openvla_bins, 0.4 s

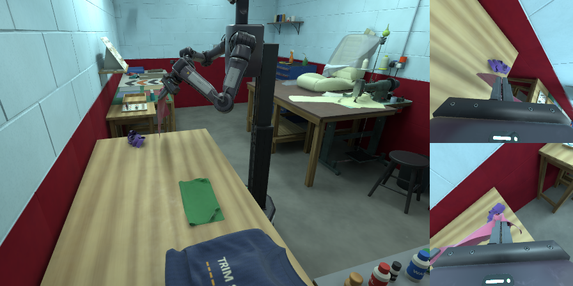R -318 -364 1563, -70 69 19, 17 -10 98, 2. L -309 -261 1360, -67 63 39, -57 -77 29, 2. Base. Camera 1463, 0 -91 -42

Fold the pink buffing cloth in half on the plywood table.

128 129 127 128 128 128 4 128 128 128 128 128 128 0 128 128 128
